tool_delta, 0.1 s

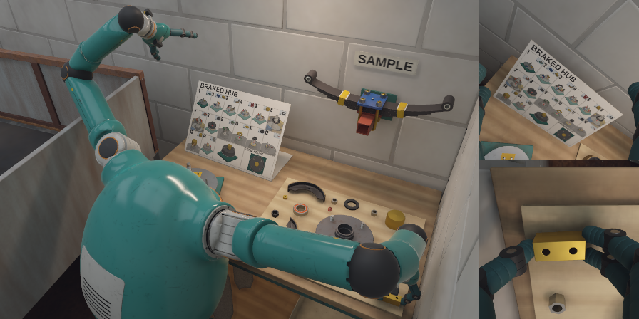R 379 980 646, 0 100 0, -90 0 44, 41, tips 0 -29 146, 12 29 147, -12 29 147. L -236 502 1296, 34 61 71, 90 -43 -7, 126, tips 0 75 145, 12 -74 147, -12 -74 147. Base. Camera 1010, -2 61 79, 100 4 0

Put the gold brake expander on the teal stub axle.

R500500492500500500485t500510497i500492498m500492498 L500500500 B500500500
